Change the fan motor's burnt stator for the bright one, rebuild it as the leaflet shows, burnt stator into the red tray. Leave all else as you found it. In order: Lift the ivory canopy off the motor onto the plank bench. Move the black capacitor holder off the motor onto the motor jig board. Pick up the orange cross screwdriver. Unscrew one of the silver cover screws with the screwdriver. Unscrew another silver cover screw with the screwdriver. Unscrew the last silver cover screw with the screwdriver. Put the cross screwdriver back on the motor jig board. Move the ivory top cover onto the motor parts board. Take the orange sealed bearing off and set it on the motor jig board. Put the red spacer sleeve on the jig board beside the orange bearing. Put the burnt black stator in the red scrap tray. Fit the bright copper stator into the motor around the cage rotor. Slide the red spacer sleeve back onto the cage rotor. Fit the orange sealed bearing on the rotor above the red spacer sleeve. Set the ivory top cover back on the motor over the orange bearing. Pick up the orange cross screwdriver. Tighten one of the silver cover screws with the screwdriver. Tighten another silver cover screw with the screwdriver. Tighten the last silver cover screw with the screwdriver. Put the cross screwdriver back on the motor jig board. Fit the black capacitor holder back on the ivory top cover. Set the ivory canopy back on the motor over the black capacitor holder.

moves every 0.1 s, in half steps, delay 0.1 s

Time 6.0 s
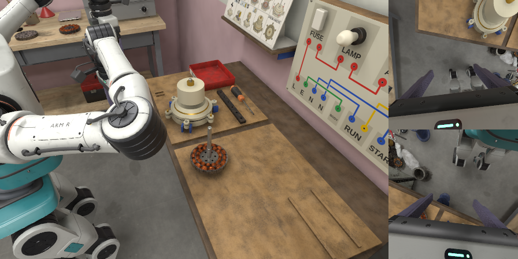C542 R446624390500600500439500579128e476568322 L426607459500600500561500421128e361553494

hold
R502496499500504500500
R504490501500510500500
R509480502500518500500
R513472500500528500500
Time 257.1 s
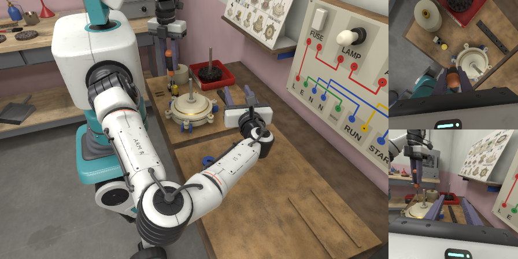C542 R534613419493506600600500507055e486595300 L477615463500600501593500462029e445532529

L500504500500606500500
L500504500500606500500
L500504500500606500500e520532513
L501504502500606500500
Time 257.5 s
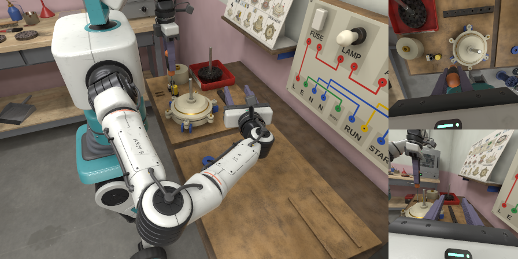C542 R534613419493506600600499507055e486595300 L477615463501600500538500407029e450540532

L501504502500606500500
L501504502500606500500e518532505
L498504501502606499500
L498504501502606499500
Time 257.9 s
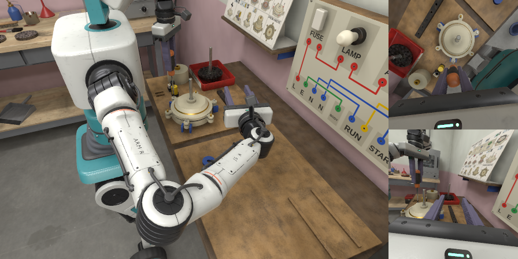C542 R534613419493506600600500507055e486595300 L477615463500600500451500413029e454547535

L498502501502606499500
L500502500502606501500e518528503
L502502499502606501500
L503502503501606502500
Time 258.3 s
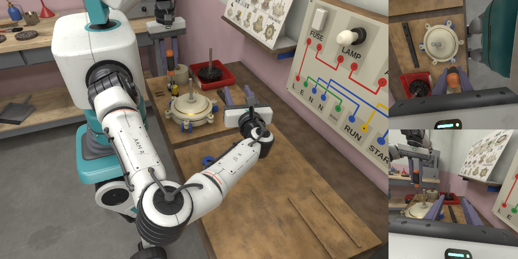C542 R534613419493506600600500507055e486595300 L477615463501600500404501474029e458553535

L501502504500606500500e511530503
L499502504499604498500
L499502502501606498500
L501502502502606499500
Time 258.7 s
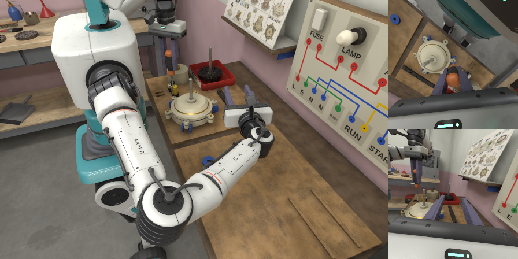C542 R534613419493506600600500507055e486595300 L477615463500600499413500550029e461560536

L501502502502606499500e509514495
L501502502502604499500e500498500
L502502501502604499500e502502499
L502502501502604499500e500498500
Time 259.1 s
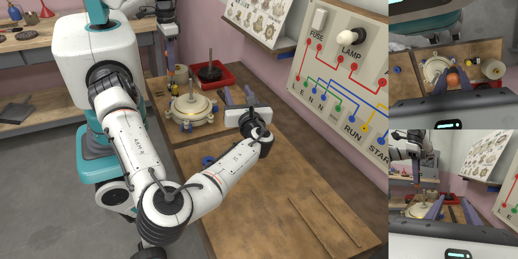C542 R534613419493506600600500507055e486595300 L477615463500600500466500594029e463564535

L502502499502582499500
L500502500501540498500
hold
hold
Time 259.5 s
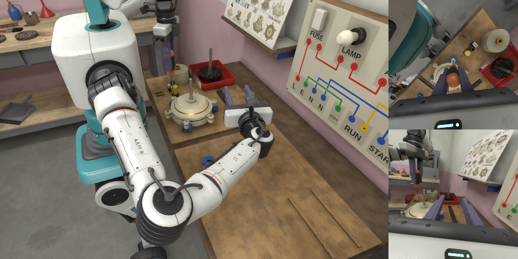C542 R534613419493506600600500507055e486595300 L477615463500600500531500595029e463564535

L501496502
L502490501500492500500e494486502
L502492501500454500500e488476503
L498496499499414498500e486472502
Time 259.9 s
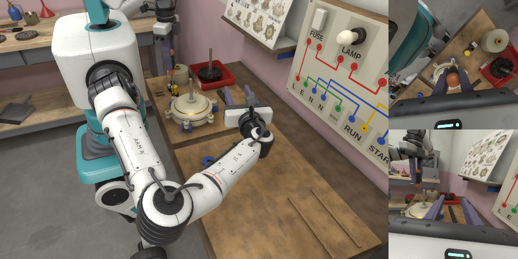C542 R534613419493506600600500507055e486595300 L477615463500600500530500595029e463563535

L498498499499396498500
L502500501498394501500e484470501
L501500502498394501500
L499500498500394500500
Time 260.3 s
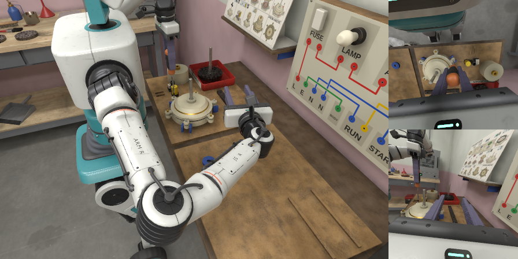C542 R534613419493506600600500507055e486595300 L477614463500600500451500587029e460557535

L499500498500394500500e484466494
L501498498500394500500
L500498500500394500500
L500500500500394500500e480468497
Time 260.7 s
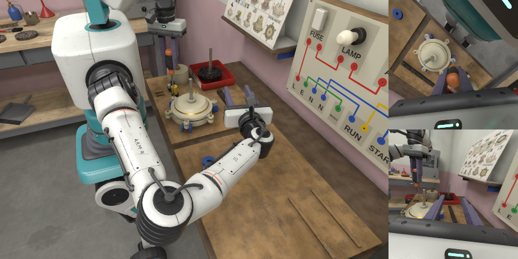C542 R534613419493506600600500507055e486595300 L477614463500600501403500525029e456550535

L499500502498394499500
L500498500499394498500e477466494
L499498498500394500500
L499500498500394500500e480464487
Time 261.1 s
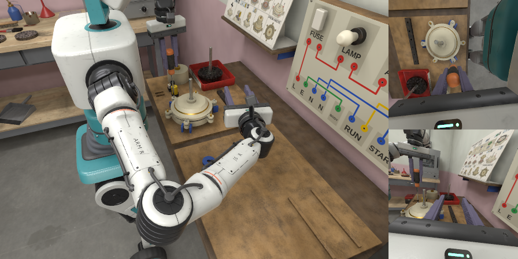C542 R534613419493506600600500507055e486595300 L477614463501600501415501447029e452543534

L502500501498394501500
L502500501498394501500
L500500500500394500500e475462485
L500498500500394500500
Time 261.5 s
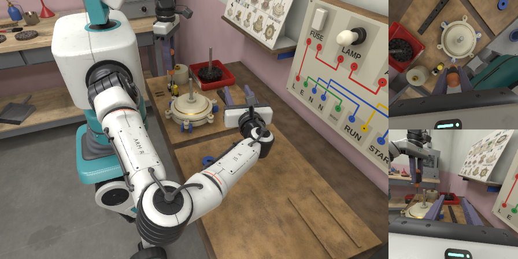C542 R534613419493506600600500507055e486595300 L478614463500600500479500402029e448537531

L498498499499394498500
L498500501499394498500e473464479
L500500500500394500500
L500498500498394501500e473464472
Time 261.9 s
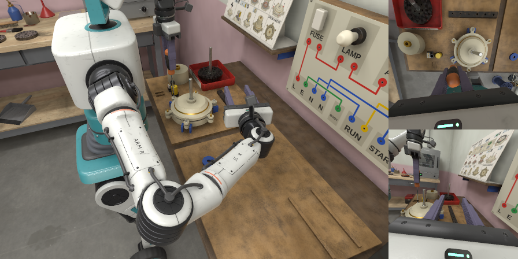C542 R534613419493506600600500507055e486595300 L477614463501600501548500412029e442528527

L499500502498394499500e477476478
L498500501499402498500e486486487
L502506499500440500500
L502512499500486500500
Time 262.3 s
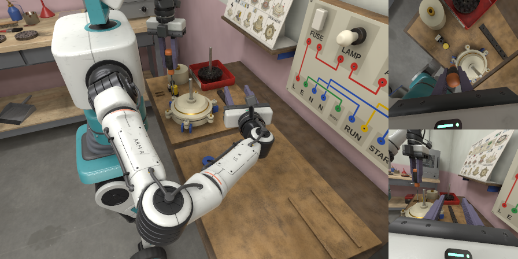C542 R534613419493506600600500507055e486595300 L477614463501600500596499471029e437523522

L500510500500540500500
L500506500500584500500
L500506500500604500500e526536530
L500506500500608500500
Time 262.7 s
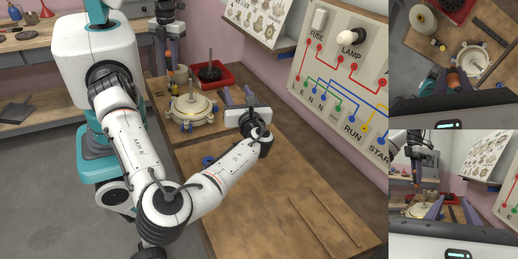C542 R534613419493506600600499507055e486595300 L477615463501600501587500451029e440526524

L500506500500610500500e524538526
L502506499501610502500
L502506499501608502500e525538520
L499504502500608500500
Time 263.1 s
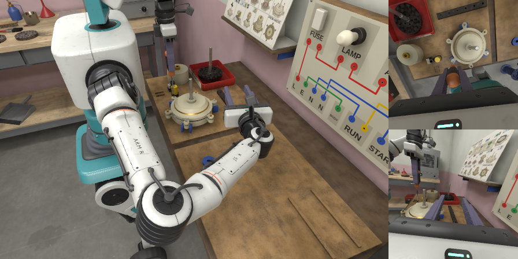C542 R534613419493506600600500507055e486595300 L477615463500600501515501401029e446533529

L499504502500610500500e520538519
L499504502500610500500
L502504501501608502500e522534512
L502504499502608501500
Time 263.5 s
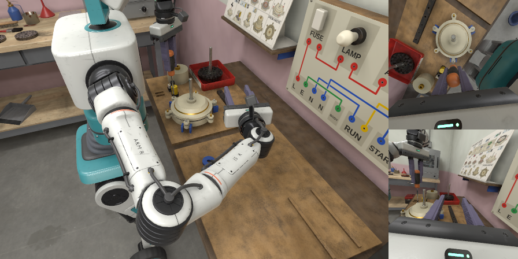C542 R534613419493506600600499507055e486595300 L477616463501600500439501421029e450541533

L498504501502608499500
L501504502500610500500e515534510
L499504504500610500500
L500504500502608499500e516526504
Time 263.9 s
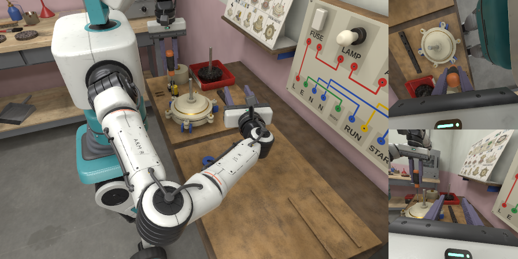C542 R534613419493506600600500507055e486595300 L477616463500600500401500490029e454548535

L501504502502608499500e513518500
L501504502502608499500
L501504502502608499500e514530504
L501504502502610499500
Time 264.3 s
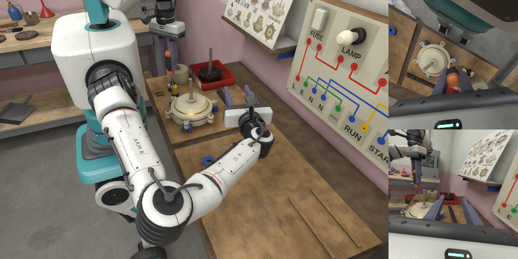C542 R534613419493506600600500507055e486595300 L477616463501600500423500564029e457553535

L501504504500610500500e513532502
L501504504500608500500
L502504499502608499500
L502502501502602499500
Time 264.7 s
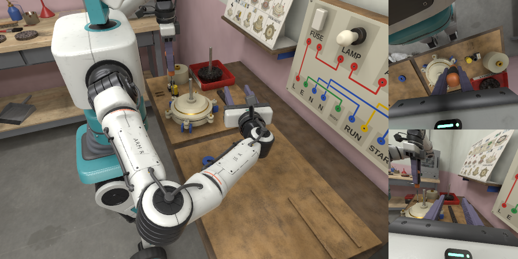C542 R534612419493506600600499507055e486595300 L477616463500600500483500599029e460560536

L502498501500564500500e506514498
L501492502499516498500
L501490502499460498500
L498494501499416498500
